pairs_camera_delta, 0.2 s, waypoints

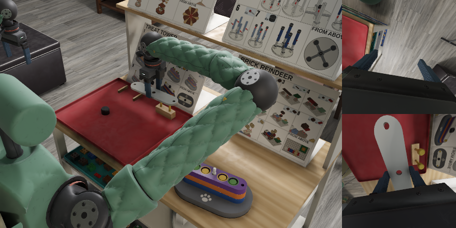R -70 -92 1470, -1 79 61, 60 -49 64, 54. L -647 -240 1559, -1 80 61, -86 -32 40, 110. Camera 989, 1 -79 -61

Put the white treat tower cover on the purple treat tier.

R: position x=+50 y=+55 z=-71 rotation rx=-0.6 ry=-0.8 rz=-0.6 grip=-14 | L: position x=+0 y=+0 z=+0 rotation rx=+0.1 ry=+0.0 rz=+0.0
